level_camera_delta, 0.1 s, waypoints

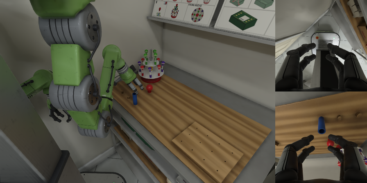R -35 497 695, 37 90 22, -51 0 86, 38, tips 18 -27 146, 18 27 146, -18 27 147, -18 -27 147. L -428 594 582, 0 100 0, 100 0 -5, 29, tips 18 23 147, 18 -22 146, -18 -22 146, -18 23 146. Base. Camera 619, -3 60 80, 100 6 0

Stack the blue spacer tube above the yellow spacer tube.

R499525502500500500499t500500500i500499500m500500500r500501500 L501500500500500500501t500501500i500500501m500500501r500500501 B500500501
